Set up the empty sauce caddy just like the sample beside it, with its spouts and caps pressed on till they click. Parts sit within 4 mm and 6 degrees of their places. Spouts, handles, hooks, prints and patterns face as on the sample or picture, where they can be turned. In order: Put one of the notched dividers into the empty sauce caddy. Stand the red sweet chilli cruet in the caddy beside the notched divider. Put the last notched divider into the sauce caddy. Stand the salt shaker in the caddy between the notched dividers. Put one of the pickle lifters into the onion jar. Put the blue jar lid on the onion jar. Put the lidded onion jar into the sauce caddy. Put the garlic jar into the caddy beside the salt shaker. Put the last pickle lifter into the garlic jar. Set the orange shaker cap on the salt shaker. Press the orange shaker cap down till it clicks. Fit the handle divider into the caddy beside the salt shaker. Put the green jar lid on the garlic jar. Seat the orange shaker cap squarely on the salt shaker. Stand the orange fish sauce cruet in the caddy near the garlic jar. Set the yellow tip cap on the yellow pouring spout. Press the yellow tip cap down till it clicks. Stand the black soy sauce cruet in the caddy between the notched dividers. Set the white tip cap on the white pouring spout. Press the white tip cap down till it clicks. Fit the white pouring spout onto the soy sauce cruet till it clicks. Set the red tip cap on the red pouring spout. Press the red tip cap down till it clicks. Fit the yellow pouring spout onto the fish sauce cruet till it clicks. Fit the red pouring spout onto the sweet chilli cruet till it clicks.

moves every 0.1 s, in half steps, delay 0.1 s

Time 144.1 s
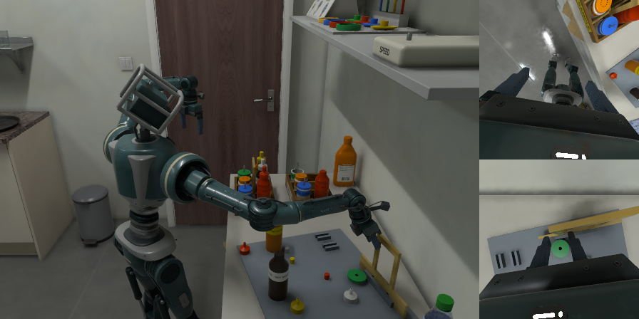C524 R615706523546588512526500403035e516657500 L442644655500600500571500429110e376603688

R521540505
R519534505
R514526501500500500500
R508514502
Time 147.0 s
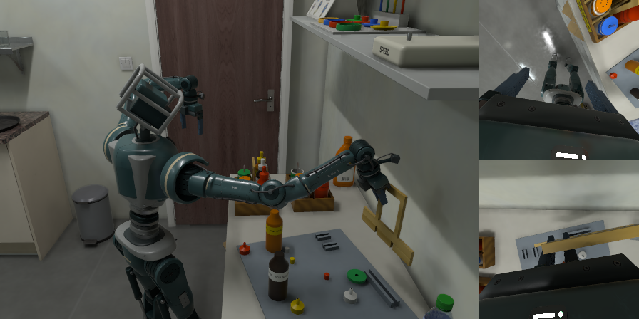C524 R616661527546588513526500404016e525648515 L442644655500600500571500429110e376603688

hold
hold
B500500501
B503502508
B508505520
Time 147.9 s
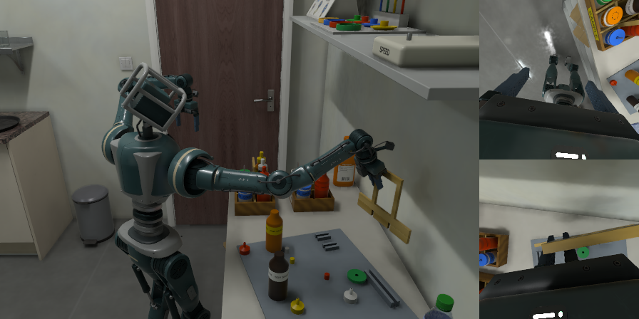C524 R623661567543588519540501408016e534648542 L432644669500600500580500440110e362603692

B527519571
B528519573
B528518572
B526517567
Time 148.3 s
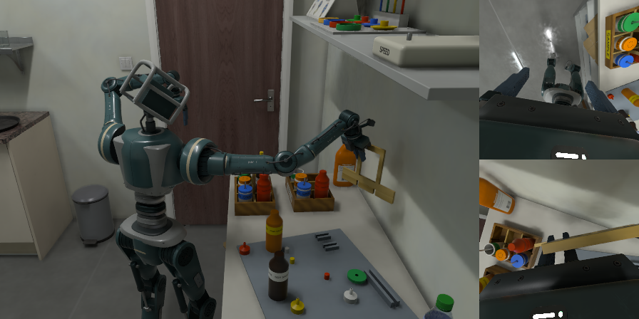C524 R622661629538588528559500419016e541648585 L414644688500600500591500459110e340603694

B523515559
B519512549
B514509536
B508505521
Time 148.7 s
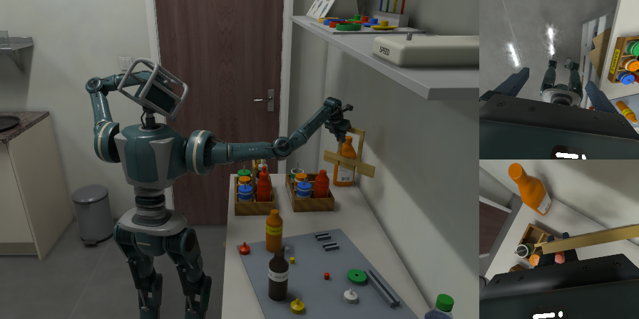C524 R613661672533588533570500429016e539648616 L398644698500600499596500473110e325603693

hold
hold
hold
hold
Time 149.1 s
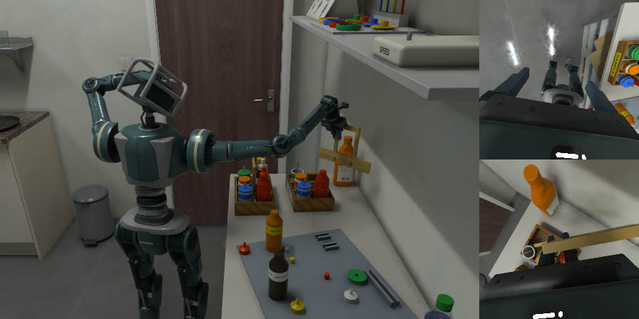C524 R612661674533588534571501430016e539648618 L397644698500600500597500474110e323603693

hold
R492490506500502500500
R485482510500506500500
R472482520499514499500
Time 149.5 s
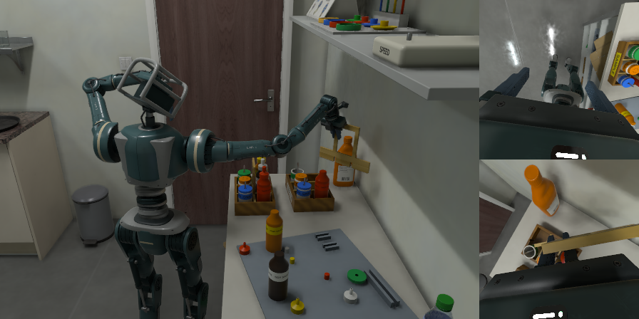C524 R611659676533588534570501428016e539648618 L397644698500600500597500474110e324603693

R462490528499524499500
R458496529500532500500
R458498529500534500500
R458498529500534500500
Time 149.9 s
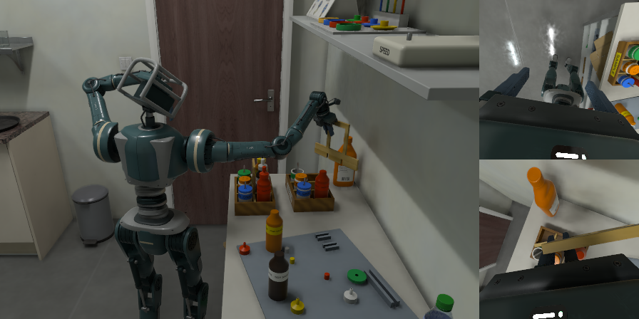C524 R602658682540588525553500415016e539650619 L397644698500600500597500474110e324603693

R458500529500534500500
R460502528500534500500
R460504528499534499500
R460510528499534499500
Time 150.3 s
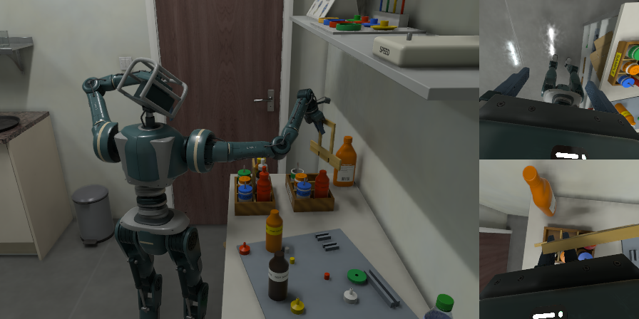C524 R594658687545588516532500405016e538652623 L397644698500600500597500474110e324603693

R460516528500532500500
R464528523500530500500
R469538520500528500500
R480540512500518500500
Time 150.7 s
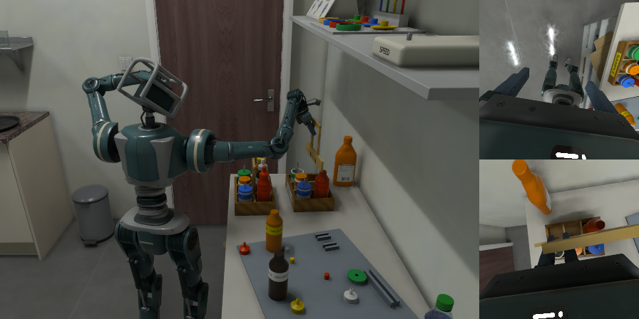C524 R586663692548588504509500400016e537654630 L397644698500600500597500474110e324603693

R490534507
R497518500
hold
hold
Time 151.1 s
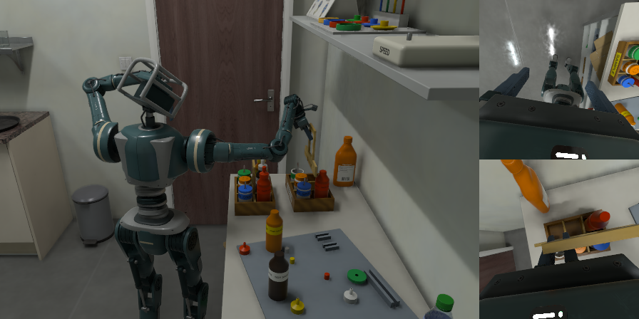C524 R584669694548588502504500400016e536658630 L397644698500600500597500474110e324603693

hold
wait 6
R500498497
hold
hold
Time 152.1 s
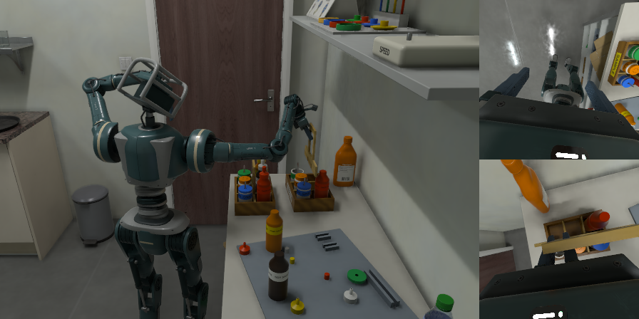C524 R584669693548588502504500400016e536658630 L397644698500600500597500474110e324603693

R500500500
R500502500
R500512500499498501500
R499522499499496504500
R499534499
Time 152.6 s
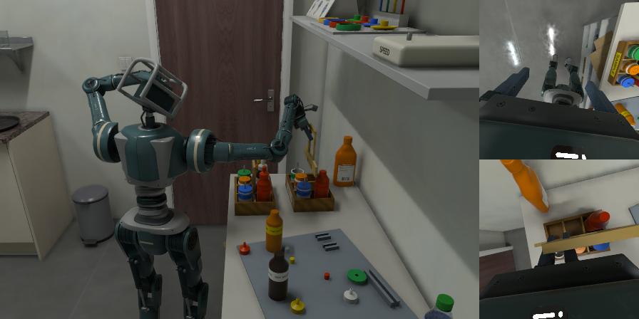C524 R584671693547588502505500400016e536659629 L397644698500600500597500474110e324603693

R500542500e502512480
R500548500
R500550500
R500552500
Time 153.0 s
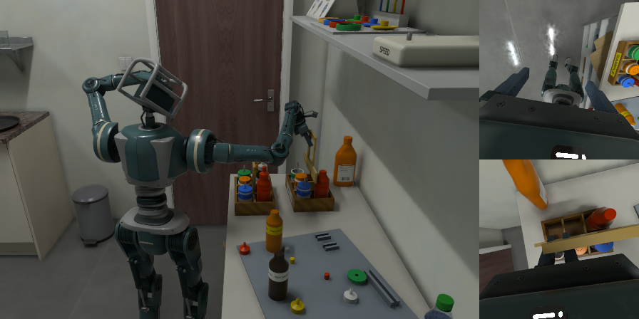C524 R584679693546589503506500400016e537661626 L397644698500600500597500474110e324603693

R500554500
R500554500
R500552500
R500552500
